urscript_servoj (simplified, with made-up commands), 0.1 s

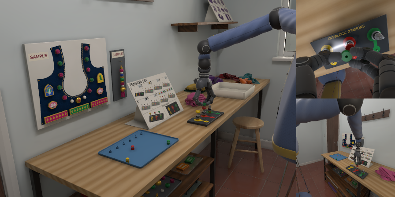R joints 108 61 -126 98 -69 6 -123, 725 -534 94, -1 1 -100, -37 -93 0, 16, tips 0 -20 158, 15 18 160, -15 18 160. Torso joints 729. Camera 3 915 581, 61 -75 -26, -78 -62 -4
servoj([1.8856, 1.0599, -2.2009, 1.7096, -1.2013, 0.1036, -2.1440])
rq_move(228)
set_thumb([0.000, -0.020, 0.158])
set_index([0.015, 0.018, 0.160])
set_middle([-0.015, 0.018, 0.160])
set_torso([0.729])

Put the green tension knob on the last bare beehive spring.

servoj([1.8900, 1.0933, -2.2129, 1.6456, -1.2050, 0.1116, -2.4206])
rq_move(253)
set_thumb([0.000, -0.016, 0.156])
set_index([0.015, 0.014, 0.158])
set_middle([-0.015, 0.015, 0.158])
set_torso([0.731])
